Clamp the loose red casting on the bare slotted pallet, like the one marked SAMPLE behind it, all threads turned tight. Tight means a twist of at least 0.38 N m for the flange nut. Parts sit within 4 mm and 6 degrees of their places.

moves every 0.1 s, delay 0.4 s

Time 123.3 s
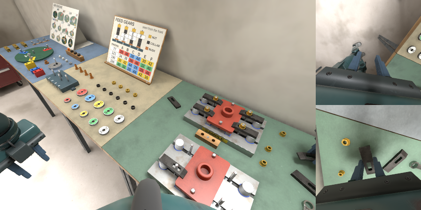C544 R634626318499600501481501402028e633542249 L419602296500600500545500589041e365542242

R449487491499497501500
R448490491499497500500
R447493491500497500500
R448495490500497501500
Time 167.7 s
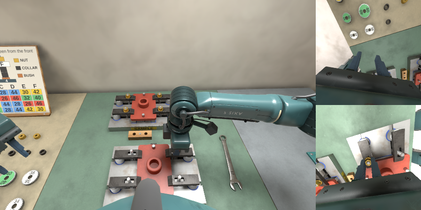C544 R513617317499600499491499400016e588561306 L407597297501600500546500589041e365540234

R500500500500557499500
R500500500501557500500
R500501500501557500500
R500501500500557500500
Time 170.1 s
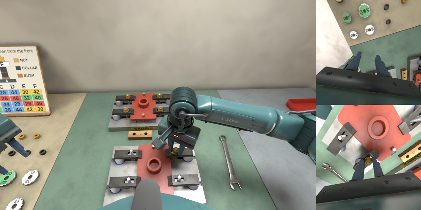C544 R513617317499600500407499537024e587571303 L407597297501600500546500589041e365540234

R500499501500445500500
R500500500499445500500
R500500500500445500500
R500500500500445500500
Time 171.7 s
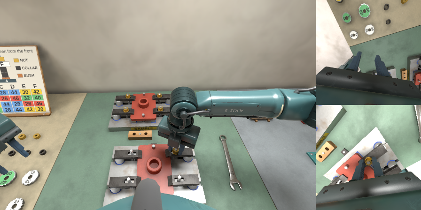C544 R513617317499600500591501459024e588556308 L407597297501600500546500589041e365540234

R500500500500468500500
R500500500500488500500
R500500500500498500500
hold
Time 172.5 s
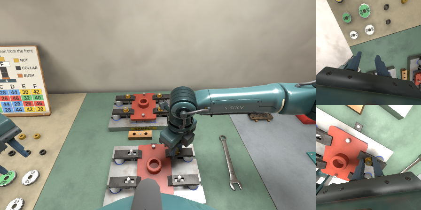C544 R513617317499600499571501570024e588552309 L407597297501600500546500589041e365540234

R500500500500551500500e501504499
R500500500500555500500
R500500500500557500500
R500500500500557500500
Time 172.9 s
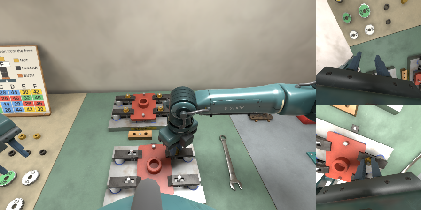C544 R513617317500600499584501555016e588552308 L407597297501600500546500589041e365540234

R500500500500557500500
R500500500500557500500
R500500499501557500500
R500500499501557500500
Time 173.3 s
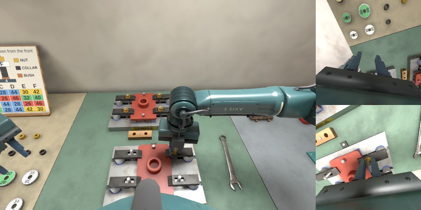C544 R513617317500600499598500480016e588555308 L407597297501600500546500589041e365540233

R500500500500557500500
R500500500500557501500e500505498
R500500500500557500500
R500500500500557500500
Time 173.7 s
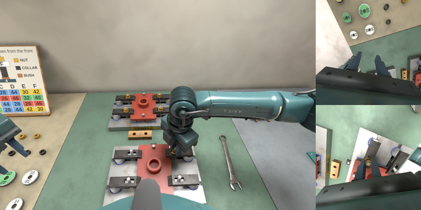C544 R513617317500600499551500414016e588558307 L407597297501600500546500589041e365540234

R500500500500556500500
R500500500501557500500
R500500500501557500500
R500500500500557500500
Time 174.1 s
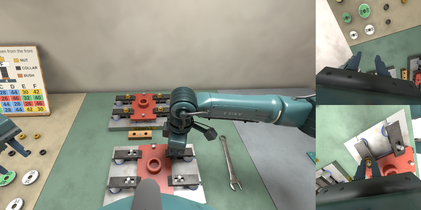C544 R513617317499600499471499404016e588562306 L407597297501600500546500589041e365540234

R500500500500557500500
R500500500500557500500
R500500500500557500500
R500500500500557500500
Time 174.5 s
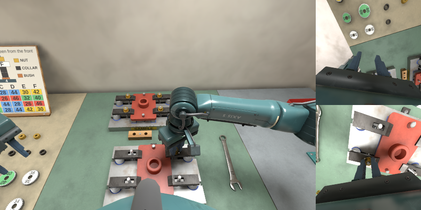C544 R513617317499600500410499457016e588566304 L407597297501600500546500589041e365540234

R500500500500557499500
R500500500500556499500e497509497
R500501500500552500500
R500500500500534500500
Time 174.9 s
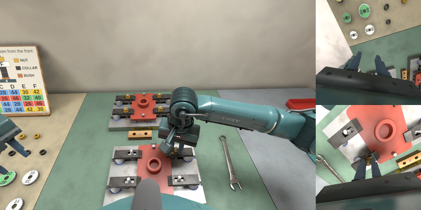C544 R513617317499600499407499538016e587571302 L407597297501600500546500589041e365540234

R500500500500513500500
hold
R500500500500500500500
R500500500500499500500
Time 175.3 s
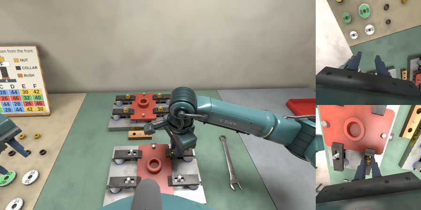C544 R513617317499600499463500593016e586575301 L407597297501600500546500589041e365540234

R500500500500491500500
R500500500500485500510
R500500500500488500508
hold
hold
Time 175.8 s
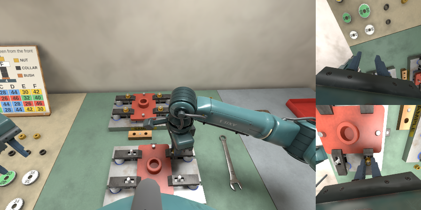C544 R513617317499600499474500597016e586576301 L407597297501600500546500589041e365540234

R500500499500496500500
R500500500500478500500
R500500500500458500500
R500500500500447500500
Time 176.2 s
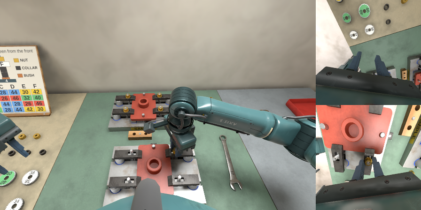C544 R513617317500600500459500591024e586575301 L407597297501600500546500589041e365540234

R500500500499445500500
R500500500499445500500
R500500501500445500500
R500500500500445500500
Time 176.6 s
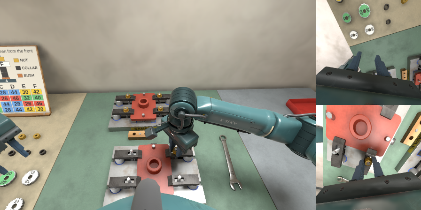C544 R513617317500600500433500575024e586573302 L407597297501600500546500589041e365540234

R500500500500445501500
R500500500500445500500
R500500500500445500500
R500499500500445500500
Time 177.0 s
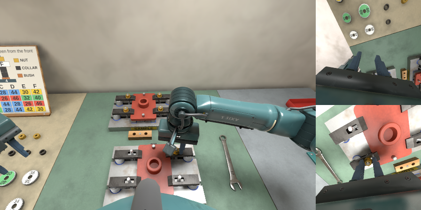C544 R513617317500600499400500504024e587568304 L407597297501600500546500589041e365540234

R500500500499445500500
R500500500499445500500
R500500500500445500500
R500500500500445500500
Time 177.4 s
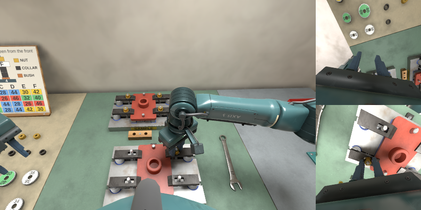C544 R513617317500600500428500431024e588564305 L407597297501600500546500589041e365540234

R500500500500445500500
R500500500500445500500
R500500500499445500500
R500500500499445500500
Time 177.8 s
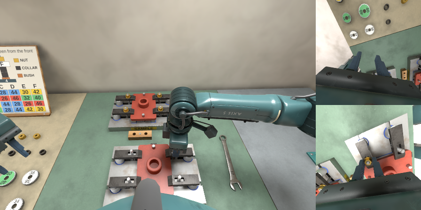C544 R513617317500600499500499400024e588560306 L407597297501600500546500589041e365540234

R499499501500445500500
R500500500500445500500
R500500500500445500500
R500500500500445500500
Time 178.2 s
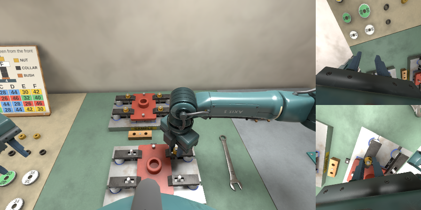C544 R513617317500600499572500431024e588557307 L407597297501600500546500589041e365540234

R500500500500445500500
R500500500500445500500
R500500500499448500500
R500500500499467500500
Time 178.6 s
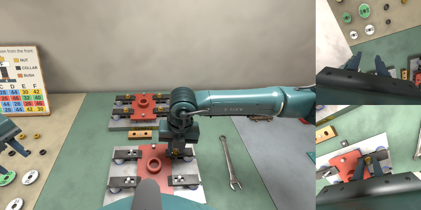C544 R513617317499600500600501504024e588554308 L407597297501600500546500589041e365540234

hold
R500500500
R500500500501500500500
hold
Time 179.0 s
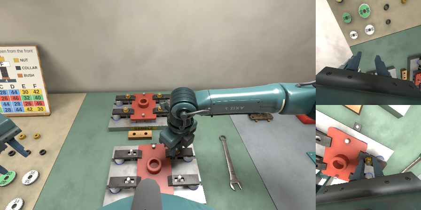C544 R513617317499600499567501574024e588551309 L407597297501600500546500589041e365540234

R500500500
R500500500500500500483
hold
hold
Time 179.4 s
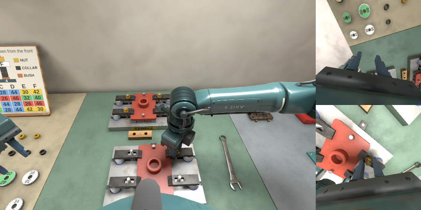C544 R513617317499600499559501581024e587551309 L407597297501600500546500589041e365540234

hold
R500499500
R500496500499501500500
R500494500500506500500
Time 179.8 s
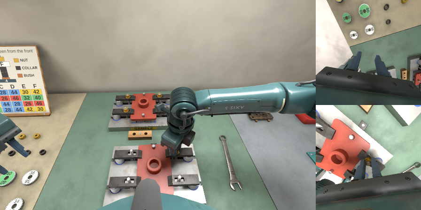C544 R513617317499600500559501581017e588551309 L407597297501600500546500589041e365540234

R500494500500525500500
R500494500500544500500
R500494500500554500500
R500494500500557500500e500499500
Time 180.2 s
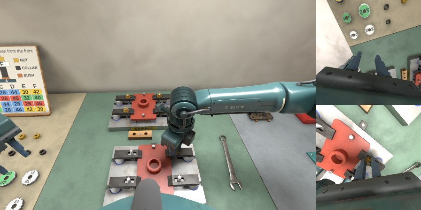C544 R513617317499600499560501580016e588551309 L407597297501600500546500589041e365540233

R500494500500557500500
R499494500500557500500
R499494500500557500500
R499494500501556500500
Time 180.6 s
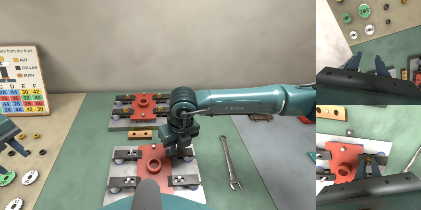C544 R513617317499600499596501529016e588553308 L407597296501600500546500589041e365540233

R499494500501556500500
R499494500501557500500
R499494500501557500500
R499494500501556500500
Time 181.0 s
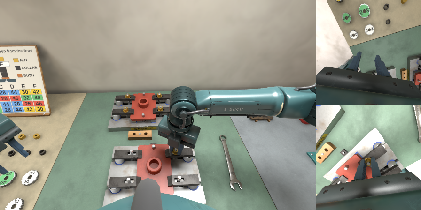C544 R513617317500600499586500449016e588555308 L407597297501600500546500589041e365540233

R499494500501557501500
R498494500501557501500
R498494501501556500500
R498494501501556500500
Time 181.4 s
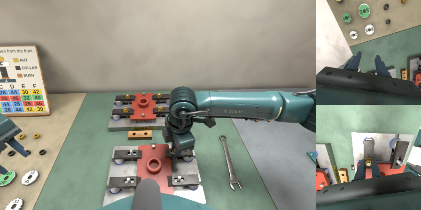C544 R513617317500600499521499402016e588558307 L407597297501600500546500589041e365540233

R499494501501557500500e500504499
R499494501501557500500
R499494501501558500500
R499494501501555500500
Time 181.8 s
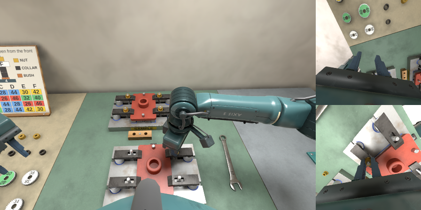C544 R513617317500600499443499418016e588562306 L407597297501600500546500589041e365540233

R499494501501542500500
R500500499500500500500
hold
hold
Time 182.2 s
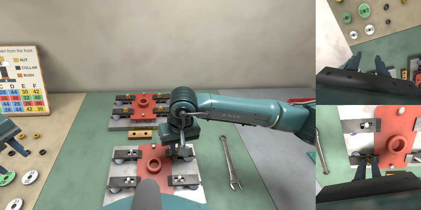C544 R513617317500600498401499486016e588565304 L407597297501600500546500589041e365540233

hold
hold
R500500500500500500500
R500500500500510500500
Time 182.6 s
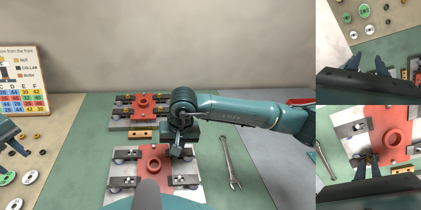C544 R513617317499600499400499497016e588567304 L407597297501600500546500589041e365540234

R499500500500519500500
R499500500500516500500
hold
hold
R500500500500502500514
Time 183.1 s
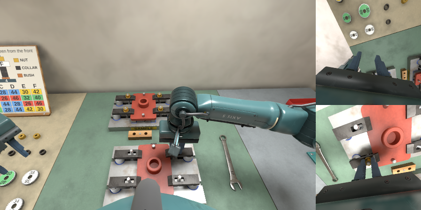C544 R513617317499600499400499505016e588567304 L407597297501600500546500589041e365540234

hold
R500500500
hold
R500498500500500500503
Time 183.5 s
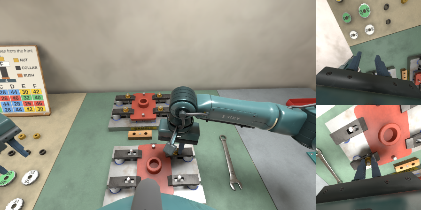C544 R513617317499600499401499514016e587568304 L407597297501600500546500589041e365540234

R500488500500497500500
R501479503500493500500
R504481513500484500500
R506488522500475500500
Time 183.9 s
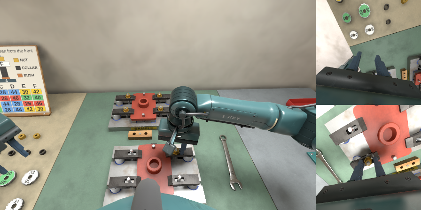C544 R513617317499600499401499515033e587568304 L407597297501600500546500589041e365540234

R508496528500470500500
R508502528500469500500
R509506529500468500500
R508508528500468500500
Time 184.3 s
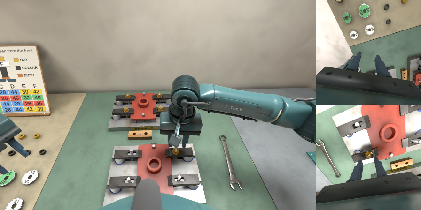C544 R514610321499600499400499499033e588564305 L407597297501600500546500589041e365540234

R508510528500468500500
R508511528500469501500
R508511529501469501500
R508511528501468500500
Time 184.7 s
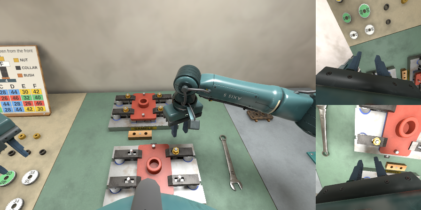C544 R517611333500600499411499455033e588560306 L407597297501600500546500589041e365540234

R508512528501468500500
R508512528500468500500
R508512528500468500500
R509511528501469500500
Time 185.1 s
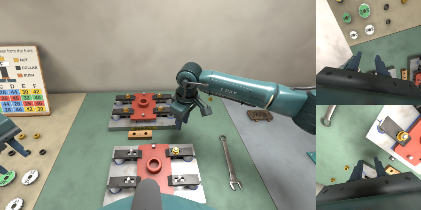C544 R520616345499600499440499420033e587559307 L407597297501600500546500589041e365540234

R508512529501469500500
R508512529500468500500
R508512528500468500500
R508511527501469500500
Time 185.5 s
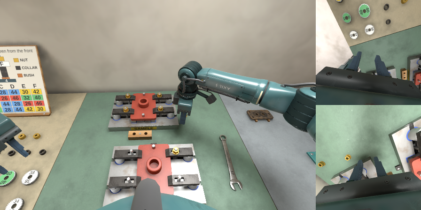C544 R524621357499600499482499402033e582559309 L407597297501600500546500589041e365540234

R507510522501474500500
R505507517500480500500
R503504510500488500500
hold
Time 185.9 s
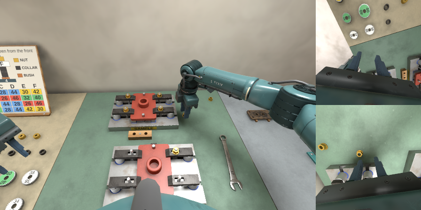C544 R527626369499600499528500404033e575559311 L407597297501600500546500589041e365540233

hold
hold
hold
hold
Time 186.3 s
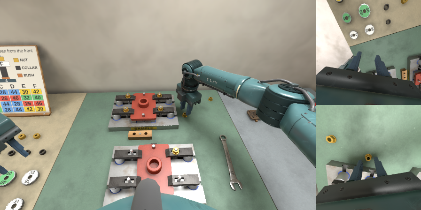C544 R529629375499600500550500414033e568559312 L407597297501600500546500589041e365540233

hold
R500508499
R501515499
R501516499500501500500
R501511500
R500506500
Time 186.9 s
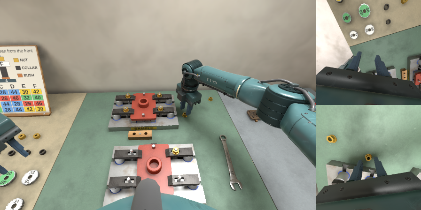C544 R529629375499600500550501414033e568559312 L407597297501600500546500589041e365540234

hold
hold
R500500500500500500474
hold
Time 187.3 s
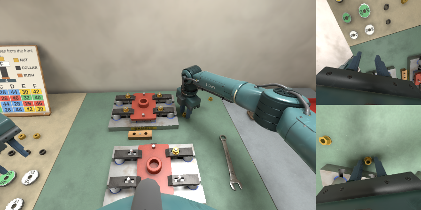C544 R529635375499600500549501413033e567562312 L407597297501600500546500589041e365540234

hold
hold
hold
hold
hold
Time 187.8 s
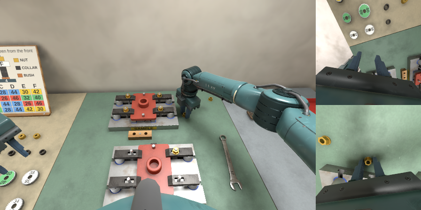C544 R529635375499600500549501413022e567562312 L407597297501600500546500589041e365540234

hold
R500489500
R499478498500499500500
R498469491500493500500
R496466481500484500500
R494467469500474500500
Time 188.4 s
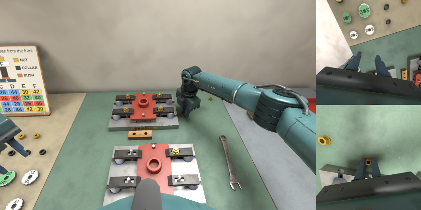C544 R529635375499600500549501413016e567562312 L407597297501600500546500589041e365540234

R492471459499466500500
R491476453499461500500
R490479451499459500500
R490481450499458500500
